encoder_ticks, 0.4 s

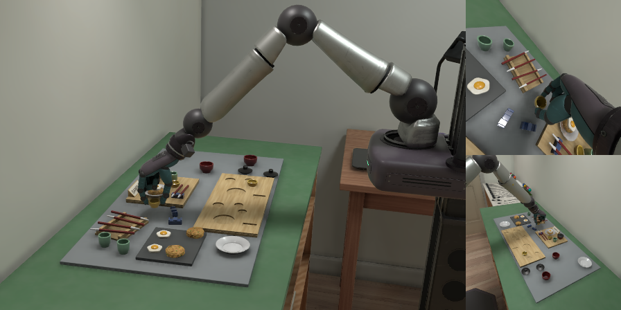R joints -7 60 8 77 -11 7 0, 698 160 56, 0 -1 -100, 95 31 0, 14, tips 15 27 124, 15 69 125, 7 44 68, -10 40 60, -21 40 54. Torso joints 774. Base. Camera 211 1467 689, 20 -92 -34, -98 -22 3
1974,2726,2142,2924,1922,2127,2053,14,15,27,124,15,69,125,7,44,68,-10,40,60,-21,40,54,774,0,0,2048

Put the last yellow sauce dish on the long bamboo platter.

2128,2619,2269,3193,1844,2011,1947,0,16,34,123,16,61,124,7,45,65,-10,41,58,-21,41,53,774,0,0,2048
